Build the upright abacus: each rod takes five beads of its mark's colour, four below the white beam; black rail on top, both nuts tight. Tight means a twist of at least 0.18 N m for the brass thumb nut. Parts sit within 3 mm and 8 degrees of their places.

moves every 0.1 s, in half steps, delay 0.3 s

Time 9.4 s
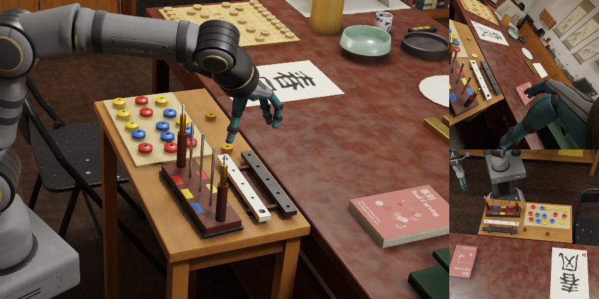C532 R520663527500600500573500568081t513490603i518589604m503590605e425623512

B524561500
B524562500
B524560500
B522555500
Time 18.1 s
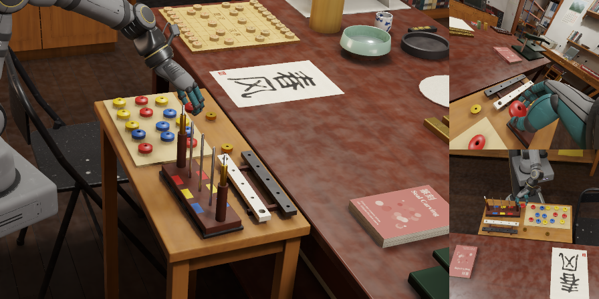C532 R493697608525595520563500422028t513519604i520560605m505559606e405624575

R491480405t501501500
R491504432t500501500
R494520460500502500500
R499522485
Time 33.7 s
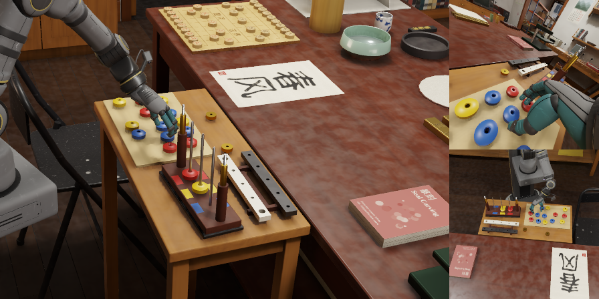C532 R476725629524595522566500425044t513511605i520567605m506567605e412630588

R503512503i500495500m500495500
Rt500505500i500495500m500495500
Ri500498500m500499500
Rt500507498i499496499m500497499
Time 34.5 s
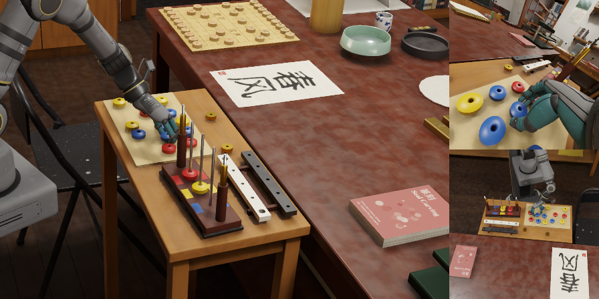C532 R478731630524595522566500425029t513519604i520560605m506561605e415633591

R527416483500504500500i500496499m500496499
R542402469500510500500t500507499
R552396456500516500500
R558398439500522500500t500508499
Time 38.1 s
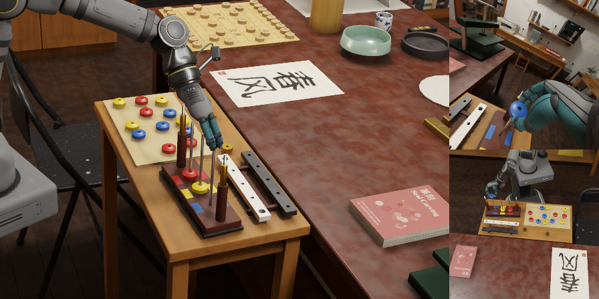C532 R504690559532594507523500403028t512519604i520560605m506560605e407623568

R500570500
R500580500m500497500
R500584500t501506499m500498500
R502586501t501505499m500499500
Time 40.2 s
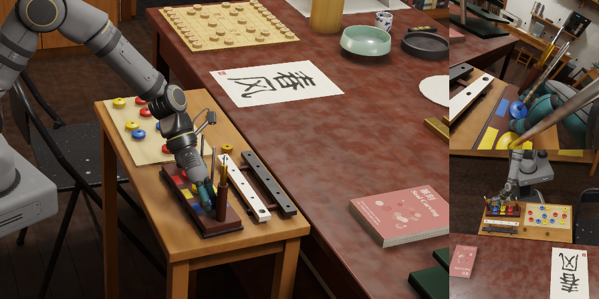C532 R504726560532594507523500403039t512514604i520565606m505565605e423631573

R447484481t500497500
R437482486
R430482515502494501500
R426484547501490503500
R428486577499484502500
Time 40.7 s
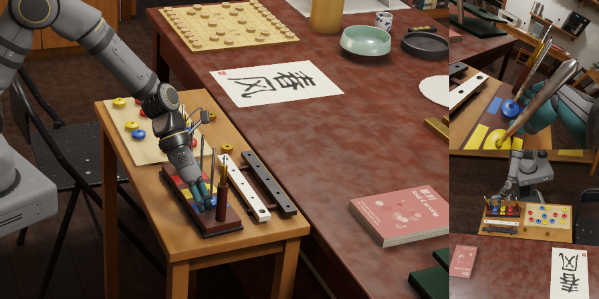C532 R500725558532594507523500403042t512513604i520567606m505567605e419629572

R433486594499480502500
R442488605500476500500
R451490610499474502500
R462492616499474502500
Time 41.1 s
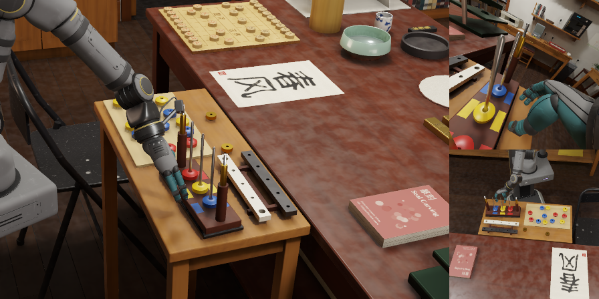C532 R487722564532594509528500404044t512511604i520567606m505567605e408624571

R473494620501474503500
R485494621502474501500
R496498621502476501500
R504504615502480501500
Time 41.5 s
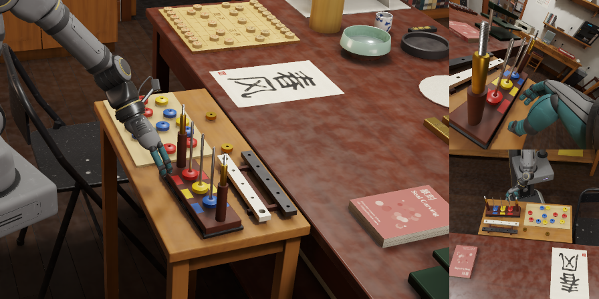C532 R477720583530595513542499409044t512511604i520567606m505567605e401622571

R512512605502484501500
R515526576
R514536547500496500500
R508530520
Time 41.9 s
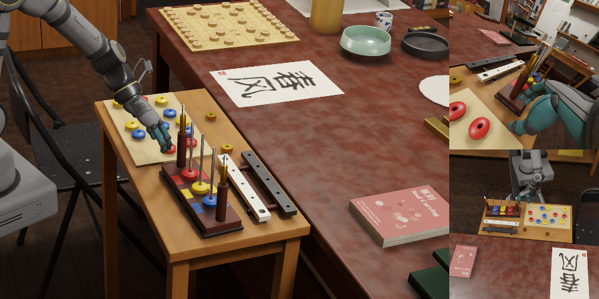C532 R475719604527595518555500416044t512511604i520567606m505567605e404624577

hold
R502504501
hold
hold
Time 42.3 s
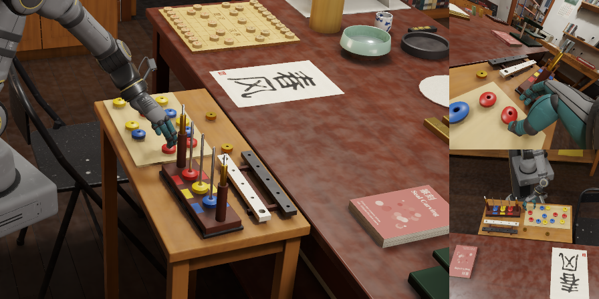C532 R478724615526595519558500418044t512511604i520567606m505567605e410627583

hold
hold
R501498498
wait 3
R504512501
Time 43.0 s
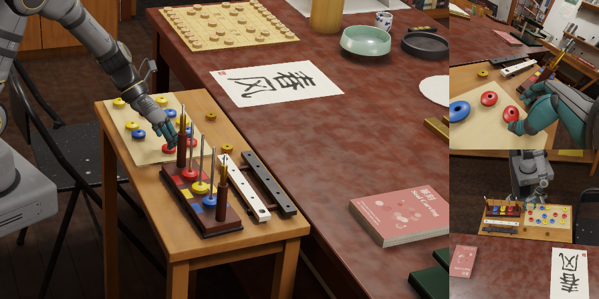C532 R478725615526594519558500418044t512511604i520567606m505567605e411628584

R507524504
R511532506
R511532506t501504500i500497500m500497500
R507522504t501506500i500495500m500495500
R503514503i500495500
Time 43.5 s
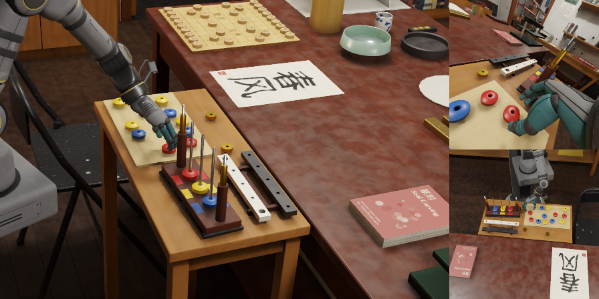C532 R478727615526595519558500419044t512511604i520567606m505567605e412628584

Rt500505500i500495500m500495500
Rt500502500i500498500m500499500
Rt500506499i499496499m500497499
R500496500t500507499i499496499m500497499
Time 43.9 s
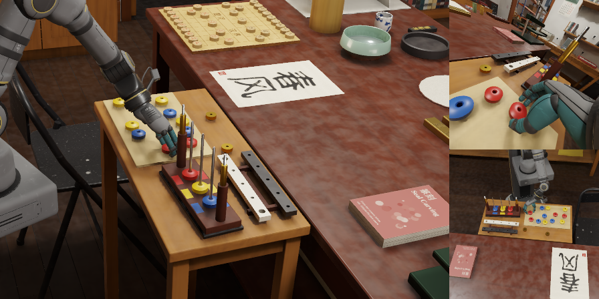C532 R479731616526595519558500418035t513516604i520563606m505563605e415631587

R501482498t500504499i500497499m500498499
R499462496t500504499m500498500
R497440489t501505499i500496499
R495424477t501506499m500497500
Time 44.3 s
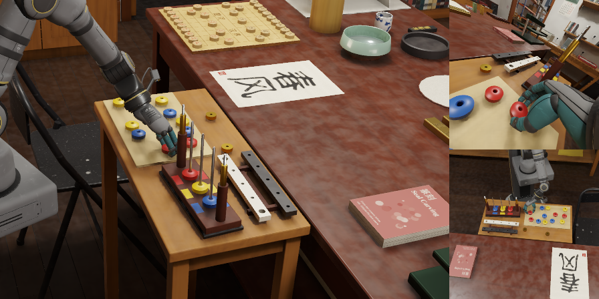C532 R479731616526595519558500418029t513519604i520560605m505560605e415631587

R490410461
R486400447
R485394438t500507499i499496500m500497499
R488394435t500508499
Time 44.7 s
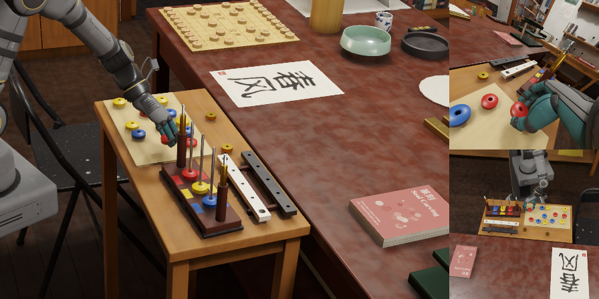C532 R479720614527594519558500419028t513519604i520560605m505560605e407625580

R498396430t500509499i499495500m500496499
R513402428
R538416424t501506499i500496499m500497499
R560432425t501504499i500497499
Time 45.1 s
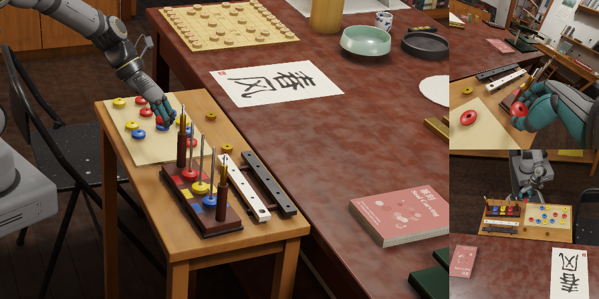C532 R476704605527594520558500419028t513519604i520559605m505560605e396621571

R579456433t500503499i500498499m500498499
R581480445t500502500m500499500
R562506464498500499500i499499500
R539522479
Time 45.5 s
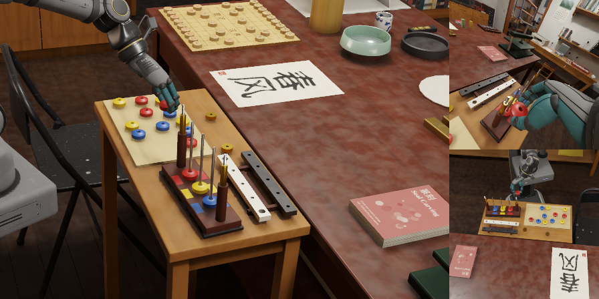C532 R481688592526594520558501419028t513519605i520559605m505559605e387620564

R517520493
Ri500499500
Rt500502500m500499500
hold
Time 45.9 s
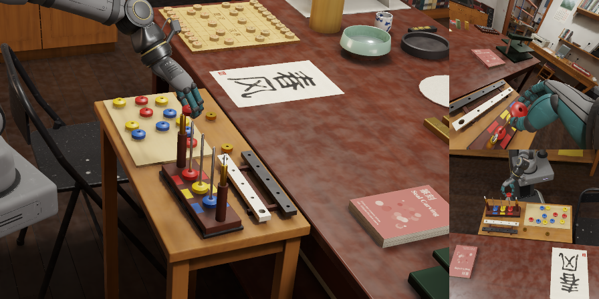C532 R492687584526595519558500419029t513518605i520559605m505560605e394621566

hold
hold
R501510503t500501500
R501520503
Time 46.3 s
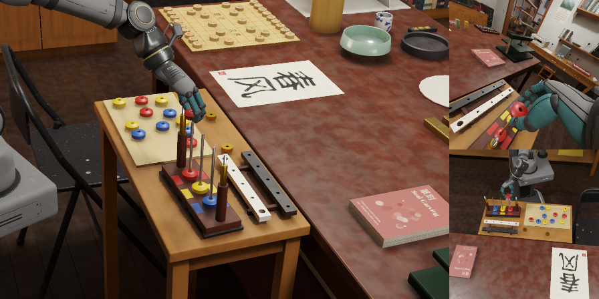C532 R493689583526595519558500419029t513518605i520560606m505560605e394621567

R501528504t500501499
R501532503m501500500
R502548501
R500566500
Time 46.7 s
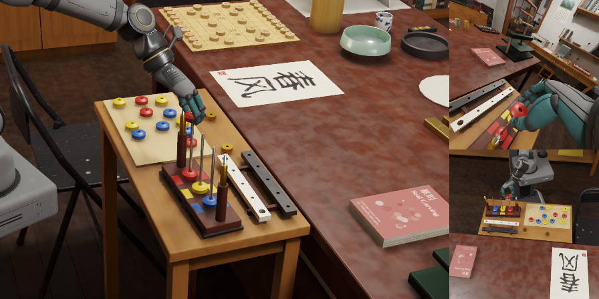C532 R493691584526595519558500418030t513518605i520559606m505560605e395621567

R500582500t500504500i500498500m500498500
R500588500t500506499m499498499
R500592500t500506499i500497499m499497499
R502588501t500505499
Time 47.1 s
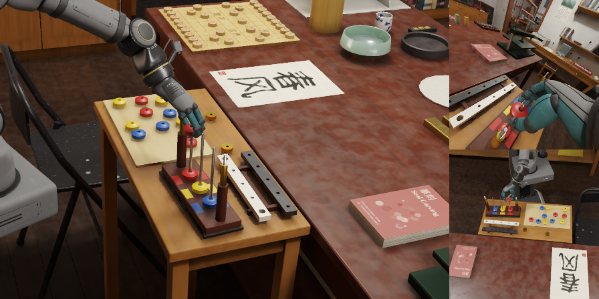C532 R493700584526595519558500419030t513518604i520559606m506560605e398621568

R500576500t500503500
R500556500t500502500i500499500m500498500
R500532500t500501500m500499500
Rt500500499i500501500m500501500
